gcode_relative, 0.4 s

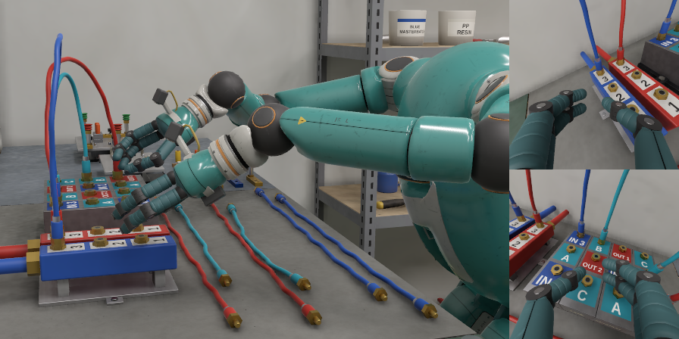R 690 -2 144, 81 24 -54, 41 -89 22, 23, tips 0 -21 146, 12 19 146, -12 19 147. L 680 314 127, 83 -14 -54, -33 -91 -26, 21, tips 0 20 145, 12 -19 147, -12 -19 146. Base. Camera 661 1282 395, -15 -97 -20, -99 16 0

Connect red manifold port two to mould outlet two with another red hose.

T1 G91 G1 X-23.3 Y-58.6 Z4.6 A-13.8 B8.8 C0.2 S26.4
T1 M100 (thumb) 0.0 -1.8 0.2
T1 M100 (index) 0.0 2.2 0.0
T1 M100 (middle) 0.0 2.1 0.0
T2 G91 G1 X-35.5 Y20.5 Z4.6 A12.7 B10.7 C1.2 S25.1
T2 M100 (thumb) 0.0 1.5 0.6
T2 M100 (index) 0.0 -1.4 -0.3
T2 M100 (middle) 0.0 -1.9 0.0
